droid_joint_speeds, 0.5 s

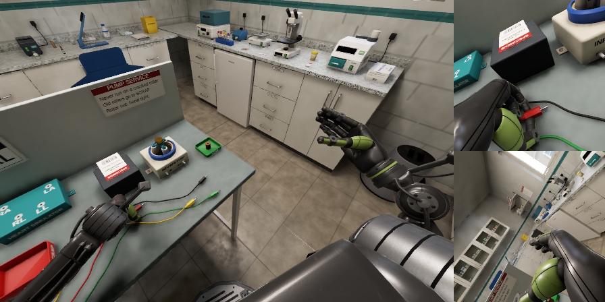R joints -30 13 67 142 -82 44 -123, 294 -387 307, 73 66 18, 66 -75 3, 96, tips 15 -12 123, 21 106 124, 4 106 125, -13 107 122, -28 104 102. L joints 32 33 -53 117 10 -92 86, 460 134 -6, 9 -18 -98, -90 -44 0, 1, tips 18 -34 105, 19 -56 107, 6 -44 69, -10 -40 62, -21 -39 56. Torso joints 444. Base. Camera 91 -36 556, 64 -30 -71, -42 -91 0

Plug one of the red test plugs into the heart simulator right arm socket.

[0.00, 0.00, 0.01, 0.00, 0.01, 0.00, -0.01, 0.00, 0.000, 0.000, 0.000, 0.000, 0.000, 0.000, 0.000, 0.000, 0.000, 0.000, 0.000, 0.000, 0.000, 0.000, 0.000, 0.05, 0.00, 0.04, 0.08, 0.05, -0.11, -0.03, 1.00, 0.000, 0.000, 0.000, -0.002, -0.002, 0.001, 0.000, 0.000, -0.009, 0.000, -0.002, -0.007, -0.002, -0.002, -0.007, 0.000, 0.000, 0.000, 0.000]
